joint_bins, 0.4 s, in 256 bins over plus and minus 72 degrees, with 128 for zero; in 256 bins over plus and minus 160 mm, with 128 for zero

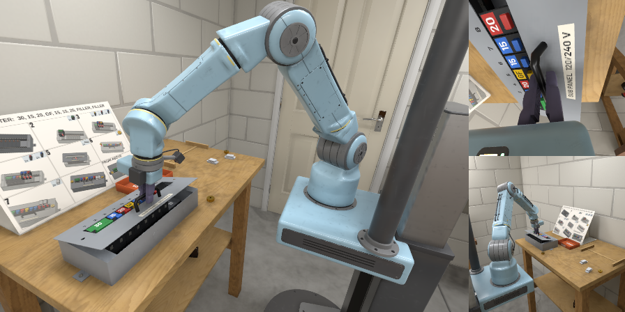R joints -60 42 -26 94 5 50 -75, 481 377 1008, 12 0 -99, -99 0 -12, 8. Torso joints 595. Camera 104 747 1325, 35 -86 -37, -91 -40 6

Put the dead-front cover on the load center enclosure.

128 128 129 130 129 125 129 0 128
